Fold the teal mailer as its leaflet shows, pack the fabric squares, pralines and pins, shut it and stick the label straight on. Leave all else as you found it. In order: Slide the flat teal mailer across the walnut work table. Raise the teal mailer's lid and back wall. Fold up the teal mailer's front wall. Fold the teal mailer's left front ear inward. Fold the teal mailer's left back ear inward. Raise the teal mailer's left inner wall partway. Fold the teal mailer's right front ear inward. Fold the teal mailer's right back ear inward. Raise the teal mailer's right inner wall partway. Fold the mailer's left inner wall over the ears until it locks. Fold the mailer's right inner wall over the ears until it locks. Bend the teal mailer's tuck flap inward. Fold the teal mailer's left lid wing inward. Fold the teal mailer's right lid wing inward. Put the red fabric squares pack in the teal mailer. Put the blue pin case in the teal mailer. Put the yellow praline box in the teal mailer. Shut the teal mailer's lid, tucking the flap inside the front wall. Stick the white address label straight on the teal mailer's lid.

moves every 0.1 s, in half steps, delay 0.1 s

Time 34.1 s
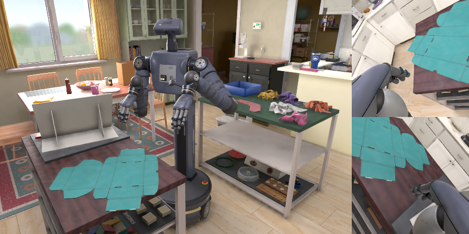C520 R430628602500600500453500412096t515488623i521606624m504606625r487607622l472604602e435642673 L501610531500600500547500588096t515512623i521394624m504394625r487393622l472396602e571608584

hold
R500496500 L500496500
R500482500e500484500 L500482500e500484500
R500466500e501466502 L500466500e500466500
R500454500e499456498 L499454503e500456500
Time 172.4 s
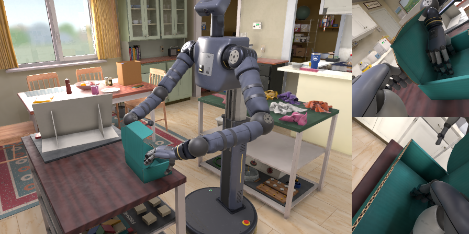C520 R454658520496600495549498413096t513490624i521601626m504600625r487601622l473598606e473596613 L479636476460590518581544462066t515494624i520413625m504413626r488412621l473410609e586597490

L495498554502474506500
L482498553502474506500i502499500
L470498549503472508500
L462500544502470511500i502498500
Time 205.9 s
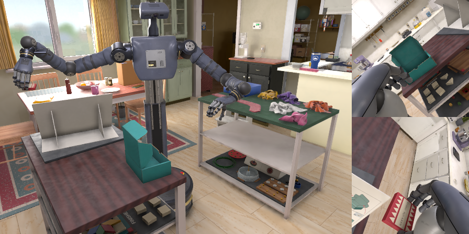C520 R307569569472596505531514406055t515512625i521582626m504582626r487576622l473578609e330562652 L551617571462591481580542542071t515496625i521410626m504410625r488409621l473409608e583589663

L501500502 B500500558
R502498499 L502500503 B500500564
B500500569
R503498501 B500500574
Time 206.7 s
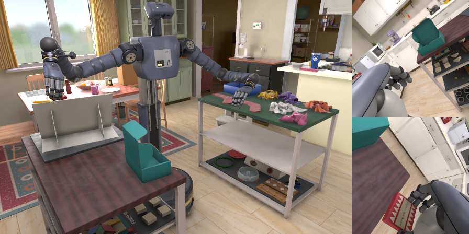C520 R370569516472596493567515427055t515512624i520581625m504582626r487576622l473578609e355561603 L592617619473591467556542571071t515496625i521410626m504410625r488409621l472409608e583589714

B500500578
B500500575
B500500570
B500500564
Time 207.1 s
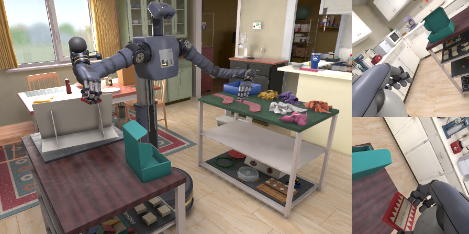C520 R413569500474596487582515445055t515512624i520582625m504582626r487576622l473578609e379561581 L605617652482591462538542582071t515496625i521410626m504410625r488409621l473409608e574589742

B500500558
B500500551
R497500499 L499500498 B500500543
B500500535
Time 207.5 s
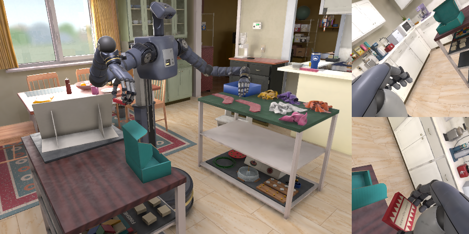C520 R446569495477596483590515460055t515512624i520582625m504582626r487576622l473578609e400561568 L609617677489591459523542588071t515496625i521410626m504410625r488409621l473409608e562589762

R497500499 B500500526
R496500501 B500500516
L501498497
B504500497
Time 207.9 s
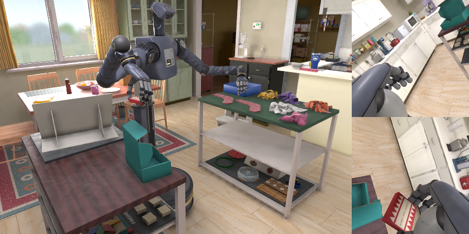C520 R460569494478596481593515466055t515512624i520582625m504582626r487576622l473578609e410561563 L610617687492591458517542589071t515496625i521410626m504410625r488409621l473409608e556589770

L499500498 B512500490
R502502499 B522500483
B530499476
R507502496 L507504496 B538499470
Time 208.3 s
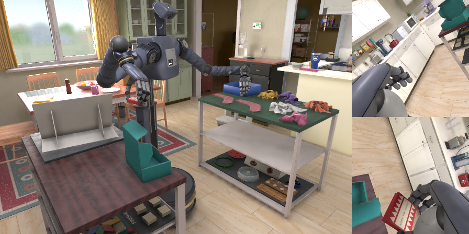C520 R458569492478596482592514463055t515512624i520582625m504582626r487576622l473578609e412562562 L615617679491591459520542588071t515496625i521410626m504410625r488409621l473409608e562589765

R501502497 B545499466
L501500497 B551498462
R501502497500502500500 B557498456
R501502497 B561497454
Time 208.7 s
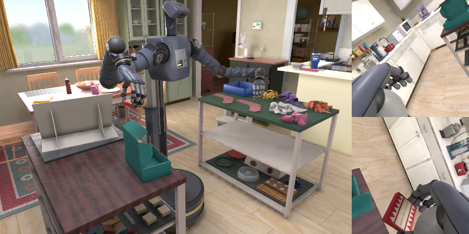C520 R453569483476596484587514452055t515512624i520582625m504582626r487576622l473578609e416562559 L631617651486591460530542585071t515496625i521410626m504410625r488409621l473409608e587589745

L502502496 B565497451
B567497449
B568497449
R497500499 B568497448
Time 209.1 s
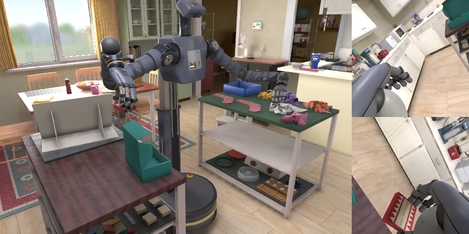C520 R448569472473596488578514439055t515512624i520582625m504582626r487576622l473578609e421562553 L649617610480591463543542580071t515496625i521410626m504410625r488409621l473409608e618589711

B568497449
B565497451
B562497453
B557497457
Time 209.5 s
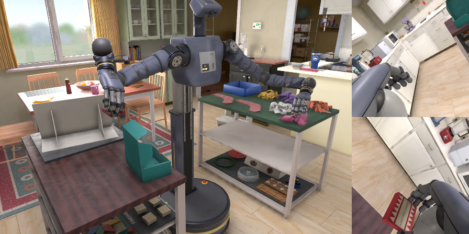C520 R439569461472596493567515428055t515512624i520582625m504582626r487576622l473578609e426562546 L659618567474591467555542572071t515496625i521410626m504410625r488409621l473409608e645589670

B552498462
Ri500493500m500492498 B546498467
R499498503 B539498471
B531499477
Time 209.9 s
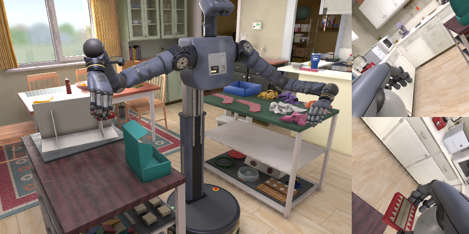C520 R431569454471596496558515420055t515512624i521582625m504582625r487576622l473578609e428562539 L663617533470591470563542565071t515496625i521410626m504410625r488409621l473409608e662589636

R499498503 L499498506 B522499485
B514499491
B506499495
B501499495
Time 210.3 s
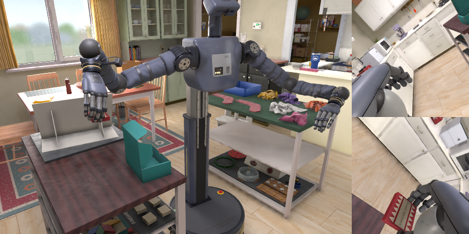C520 R429569451471596498555515418055t515512624i521582626m504582625r487576622l473578609e430562536 L663618520469591471566542563071t515496625i521410626m504410625r488409621l473409608e668589620

R499498503 B499499487
B499499477
R497502499 B500499469
B500499462
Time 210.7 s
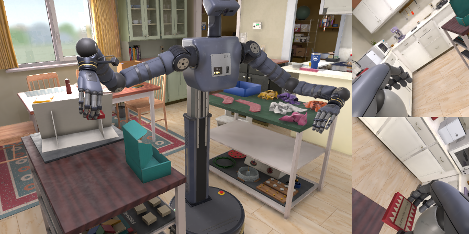C520 R422569457471596499551514415055t515512624i521582626m504582625r487576622l473578609e427562540 L659617516468591472568542559071t515496625i521410626m504410625r488409621l473409608e668589616

R498500501 L499500498 B500499455
B500499448
R498498504 L498498501 B500499442
B500499437
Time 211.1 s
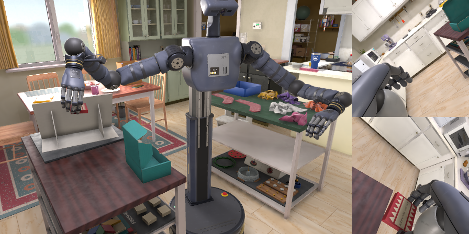C520 R401569476471596503539515409055t515512624i521582626m504582625r487576622l473578609e419562556 L644617500464591478576542549071t515496625i521410626m504410625r488409621l473409608e668589599

B500499432
L499500498 B499499428
B499499424
R499500503 B500499421
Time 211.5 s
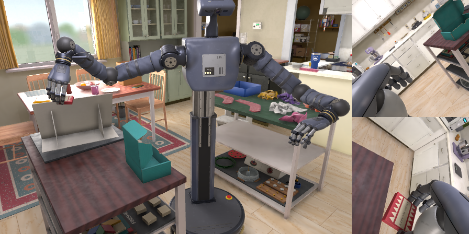C520 R376569510472596509518515403055t515512624i521582626m504582625r487576622l473578609e411562583 L619617481460591486585542532071t515496625i521410626m504410625r488409621l473409608e663589573

B500499419
B499499420
L500500500 B499499420
B499499420
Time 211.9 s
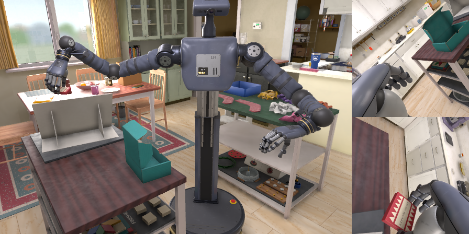C520 R356569554476596516494514401055t515512624i521582626m504582625r487576622l473578609e408562616 L585617466458591496590542510071t515496625i521410626m504410625r488409621l473409608e651589545

B499499422
B499499425
B499499429
B499499433
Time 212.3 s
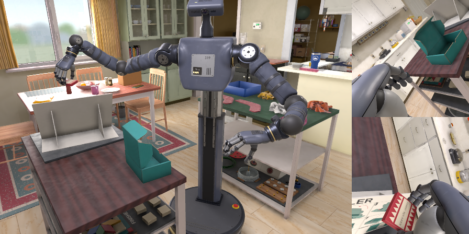C520 R349569600480596521471514405055t515512624i521582626m504582625r487576622l473578609e414562648 L550617461458591506590542488071t515496625i521410626m504410625r488409621l473409608e632589521

B499499438
R502498499 B499499445
L503500501 B499499452
B499499459
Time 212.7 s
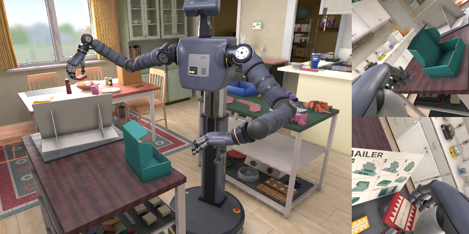C520 R350569636484596524454514412055t515512624i521582626m504582625r487576622l473578609e424562673 L522617462460591513586542472071t515496625i521410626m504410625r488409621l473409608e614589506

B499499466
R501498497 B499499474
L502500499 B499498482
R501500497 B500498490
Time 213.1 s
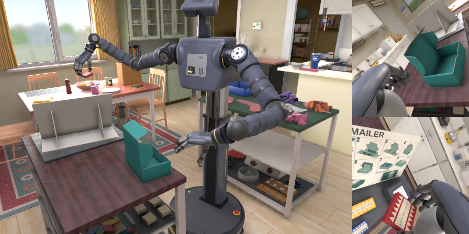C520 R354569654486596525446514417055t515512624i521582626m504582625r487576622l473578609e431562685 L509617465462591517583542464071t515496625i521410626m504410625r488409621l473409608e602589499

R501500497 L503500498
hold
hold
hold
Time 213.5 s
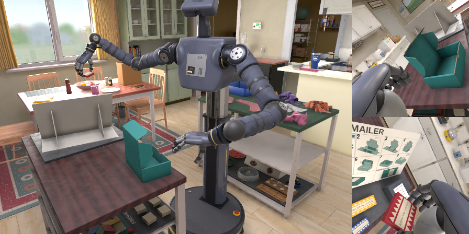C520 R354569655487596526445514418055t515512624i521582626m504582625r487576622l473578609e433562687 L507617465462591518583542463071t515496625i521410626m504410625r488409621l473409608e601589498

hold
R500500500
hold
hold
hold
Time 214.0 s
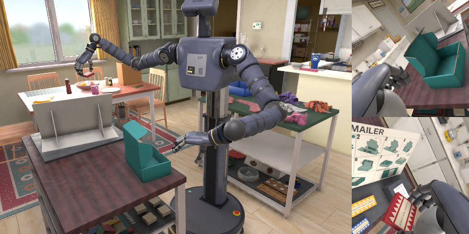C520 R354569655487596526445514418055t515512624i521582626m504582625r487576622l473578609e433562687 L507617465462591518583542463071t515496625i521410626m504410625r488409621l473409608e601589498

R529502468490494492500 B500500500
R559506437479490483500
R570508424477488480500
R570508424477488480500
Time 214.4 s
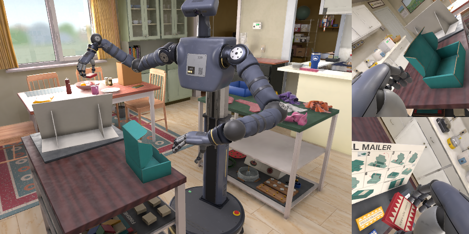C520 R363570646493599516450511414055t515512624i521582626m504582625r487576622l473578609e433564687 L507617465462591518583542463071t515496625i521410626m504410625r488409621l473409608e601589498

R570510424475490481500e511526498
R570510424475490481500
R570508424476490482500
R570508424476490485500
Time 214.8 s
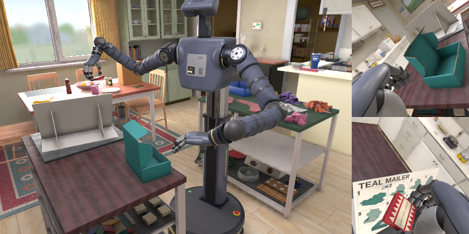C520 R378572629507600499458502409055t515512624i521582626m504582625r487576622l473578609e435570686 L507617465462591518583542463071t515496625i521410626m504410625r488409621l473409608e601589498

R570510424477490487500
R571512423478490488500
R570514424479492490500
R571518426480492492500e523538492
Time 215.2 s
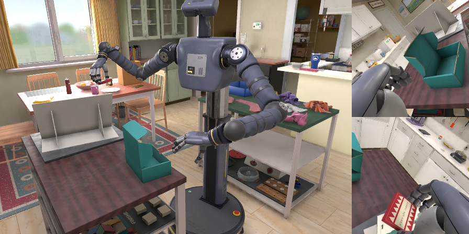C520 R394575612516597483465490407055t515512624i521582626m504582625r487576622l473578609e439579684 L507617465462591518583542463071t515496625i521410626m504410625r488409621l473409608e601589498

R571524426482492495500e526538492
R568530428483492497500e528540488
R566536429483492499500e532542486
R567542431485492503500
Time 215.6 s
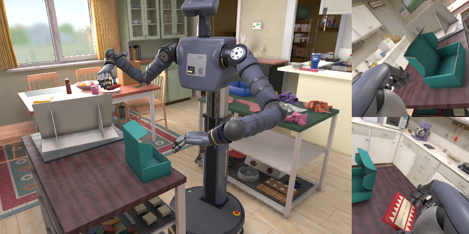C520 R410580595521594472470479407055t515512624i521582626m504582625r487576622l473578609e444587681 L507617465462591518583542463071t515496625i521410626m504410625r488409621l473409608e601589498

R566548434489494505500
R565552435490494507500
R565552435492492510500
R566552437495492511500
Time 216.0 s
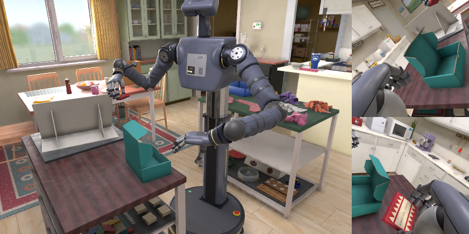C520 R424591580519592465476470408055t515512624i521581626m504582625r487576622l473578609e451596678 L507617465462591518583542463071t515496625i521410626m504410625r488409621l473409608e601589498

R569552437497494514500
R569552437497494517500e529536471
R569552437501492519500e528540462
R570552436502492521500e525540454
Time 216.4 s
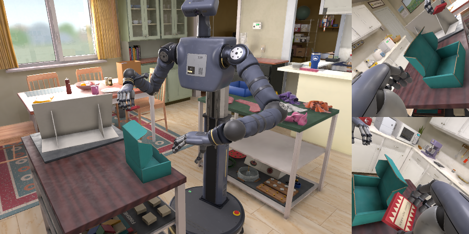C520 R439603566510593464485466407055t515512624i521581626m504582625r487576622l473578609e457603674 L507617465462591518583542463071t515496625i521410626m504410625r488409621l473409608e601589498

R568550433503492522500e527542446
R563550432506492523500e529544435
R558554428508492523500e530540427
R552556427511492524500e528536423
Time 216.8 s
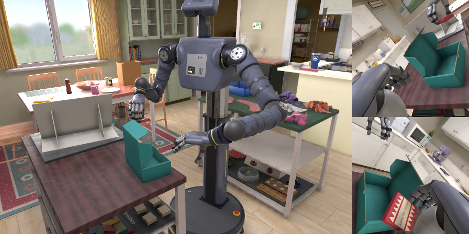C520 R453614551496595468497468405055t515512624i521581626m504582625r487576622l473578609e463612661 L507617465462591518583542463071t515496625i521410626m504410625r488409621l473409608e601589498

R543554428511490524500e524528424
R531552428512490521500
R523554422513492520500
R516558417514490522500
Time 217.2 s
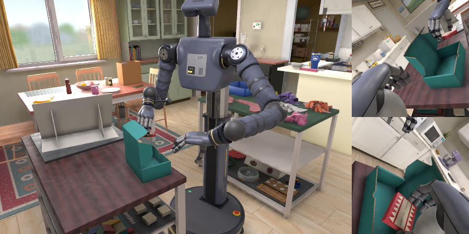C520 R462626535482595476508477403055t515512624i521581626m504582625r487576622l473578609e468618644 L507617465462591518583542463071t515496625i521410626m504410625r488409621l473409608e601589498

R510558411517490522500e485498409
R504554416516492520500e459486414
R498532451509494511500e463486448
R496510486e483494485
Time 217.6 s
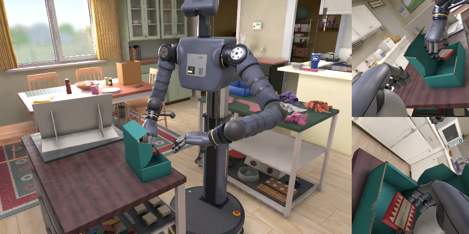C520 R463638517468594486517491402055t515512624i521582626m504582625r487576622l473578609e465618624 L507617465462591518583542463071t515496625i521410626m504410625r488409621l473409608e601589498

Re496498501
R501498504
hold
hold
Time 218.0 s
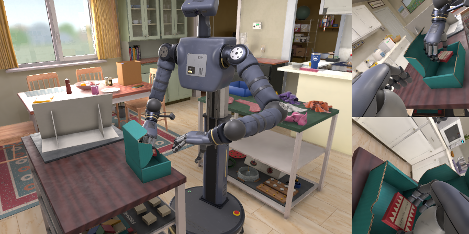C520 R463638517468594486518491402055t515512624i521582626m504582625r487576622l473578609e463617622 L507617465462591517583542463071t515496625i521410626m504410625r488409621l473409608e601589498

R497502499
hold
hold
hold
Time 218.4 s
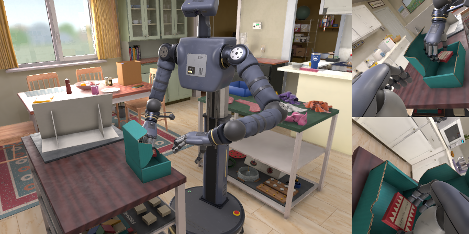C520 R463639517469594486518491402055t515512624i521582626m504582625r487576622l473578609e463617622 L507617465462591518583542463071t515496625i521410626m504410625r488409621l473409608e601589498

hold
R499520498504500495500
R496540498507500488500
R496546498507500486500
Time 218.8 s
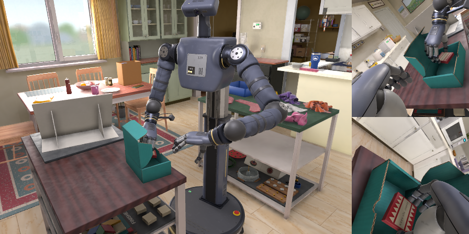C520 R463642517471595488518493402055t515512624i521582626m504582625r487576622l473578609e463617622 L507617465462591518583542463071t515496625i521410626m504410625r488409621l473409608e601589498

R496548498507500486500
R496548498507500486500
R497544499507500488500
R500530500
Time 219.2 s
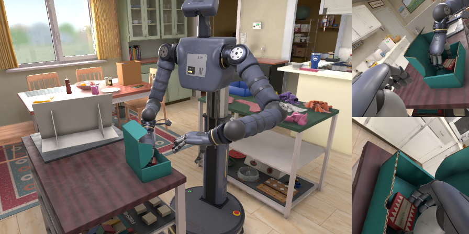C520 R462653516482598493517497402055t515512624i521582626m504582625r487576622l473578609e462617621 L507617465462591518583542463071t515496625i521410626m504410625r488409621l473409608e601589498

R500518500501500497500
R500514500
R498512501
R500506500
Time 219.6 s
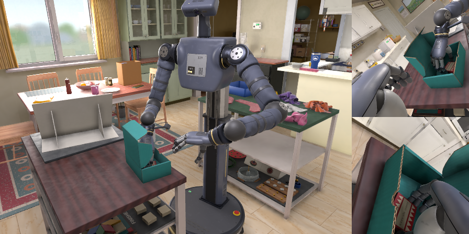C520 R462657516484598494517497402055t515512624i521581626m504582625r487576622l473578609e462617621 L507617465462591518583542463071t515496625i521410626m504410625r488409621l473409608e601589498

hold
hold
R500500500500500500500
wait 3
Rt500509500i500496500m500495499
Rt500501500i500499500m500499500
Rt500499500i500501500m500501500r500501500l500501500
Rt500498500i500503500m500503500r500503500l500503500
Rt500497500i500504500m500504500r500505500l500505500
Rt500494500i500506500m500506500r500509500l500508500
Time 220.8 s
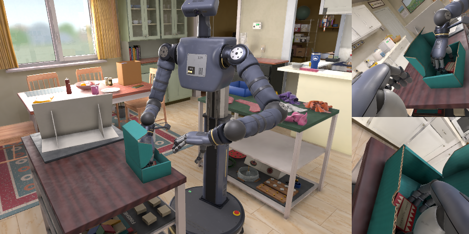C520 R462657516484598494517497402059t515510624i521583626m504583625r487576622l473579609e462617621 L507617465462591518583542463071t515496625i521410626m504410625r488409621l473409608e601589498

Rt500492500i500506500m500506500r500513500l500512499
Rt500492500
Rt500497500
Rt500501500
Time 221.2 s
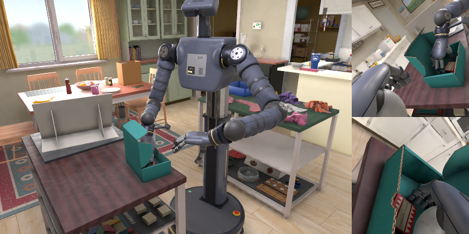C520 R462657516484598494517497402073t515502624i521590626m504590625r487589622l472592608e462617621 L507617465462591518583542463071t515496625i521410626m504410625r488409621l473409608e601589498

R500492500499500503500
R501474502497500507500
R505458504495500511500
R505450504494500513500
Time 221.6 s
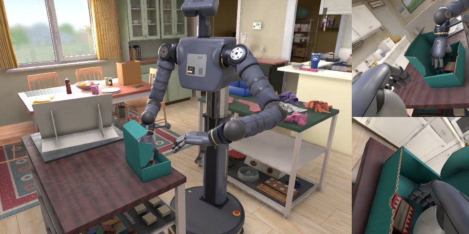C520 R462655516481598493517496402073t515503624i521590626m504590625r487591622l473593608e462617622 L507617465462591518583542463071t515496625i521410626m504410625r488409621l473409608e601589498

R504448502492500513500
R504448502492500513500
R503448515494502506500
R501442548497506492500
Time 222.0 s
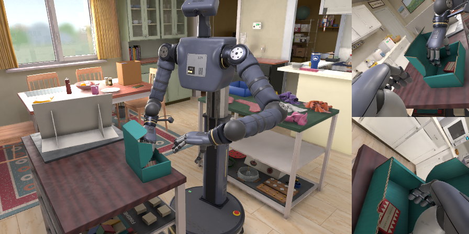C520 R463643517472595487518492402072t515503624i521590626m504590625r487591622l473593608e463617623 L507617465462591518583542463071t515496625i521410626m504410625r488409621l473409608e601589498

R499438578498510482500
R494438588499512477500
R486440587499512474500
R480442578501512476500
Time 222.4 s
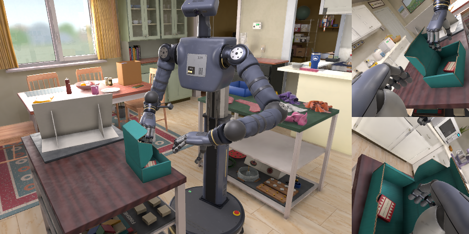C520 R463630531481597487510488401072t515503624i521590626m504590625r487591622l473593608e461617633 L507617465462591518583542463071t515496625i521410626m504410625r488409621l473409608e601589498

R476446572502512477500
R469446572502512477500
R461446574503512476500
R452444576504514478500e476478543
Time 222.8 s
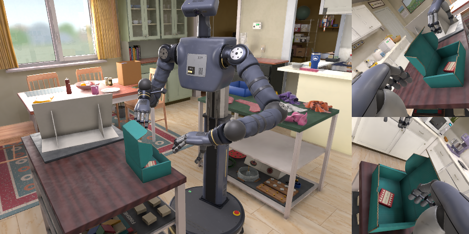C520 R458618547497599488499488401072t515503624i521590626m504590625r487591622l473593608e457614645 L507617465462591518583542463071t515496625i521410626m504410625r488409621l473409608e601589498

R445446576504514478500e476476540
R441448573504514478500e472474541
R437450571506514479500e471472536
R433450569506514479500e471470532
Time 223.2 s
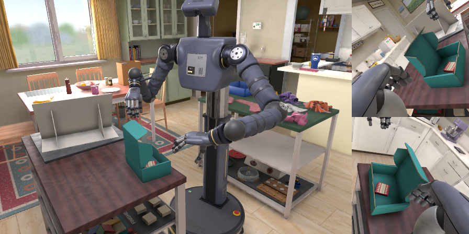C520 R447606564513599490487491401072t515503624i521590626m504590625r487591622l473593608e451609655 L507617465462591518583542463071t515496625i521410626m504410625r488409621l473409608e601589498

R431452570507514481500e471470529
R431452570506514484500e472468526
R431452570507514486500e465450545
R431452570507514488500e464436561
